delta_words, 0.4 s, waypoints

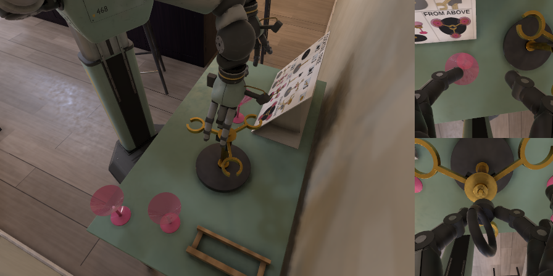R 57 487 427, 0 100 0, -42 0 -91, 24, tips 0 -23 144, 23 77 145, 0 19 146, -23 78 145. L 141 458 623, 19 95 -23, -56 -9 -83, 50, tips 0 35 145, 23 -99 132, 0 -33 146, -23 -102 129. Base. Camera 761, 1 80 60, 100 -1 0

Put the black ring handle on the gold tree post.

R left 2 down 1 near 1 close 15t500511497i500500500m500484494r500500500 L right 0 tipaway 0 close 1t500500500i500496496m500500500r500501500 B500500500
